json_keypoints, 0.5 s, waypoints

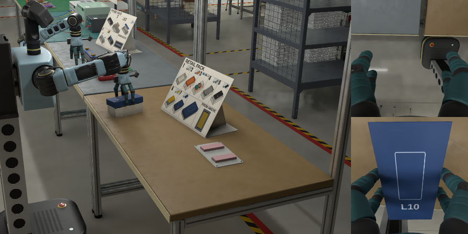R 484 10 74, 2 -8 -100, 20 -98 9, 86, tips 19 -50 131, 19 52 131, -19 52 132, -19 -50 131. L 330 387 197, 0 0 -100, 0 -100 0, 112, tips 19 66 131, 19 -66 131, -19 -66 131, -19 66 131. Base. Camera -232 -2322 962, 37 85 -38, 92 -39 1
{"right": {"points": [481.8, 20.4, 193.6, 473.3, 61.8, 69.5, 494.5, -41.4, 78.7], "thumb": [18.7, -49.9, 131.0], "index": [18.6, 52.1, 131.2], "middle": [-18.6, 52.2, 131.6], "ring": [-18.6, -50.0, 131.3]}, "left": {"points": [330.4, 387.1, 317.5, 330.2, 321.1, 197.6, 330.2, 452.8, 197.4], "thumb": [18.6, 66.0, 131.1], "index": [18.6, -66.1, 131.0], "middle": [-18.6, -66.1, 131.0], "ring": [-18.6, 66.1, 131.1]}, "base": [0.0, 0.0, 0.000]}

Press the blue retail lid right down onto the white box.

{"right": {"points": [484.5, 6.8, 190.9, 475.4, 49.7, 70.3, 493.7, -39.2, 71.5], "thumb": [18.7, -46.1, 131.3], "index": [18.6, 45.3, 132.2], "middle": [-18.6, 46.7, 132.4], "ring": [-18.6, -44.0, 132.0]}, "left": {"points": [330.7, 387.0, 317.4, 330.4, 321.0, 197.5, 330.4, 452.7, 197.3]}, "base": [0.1, 0.2, 0.000]}
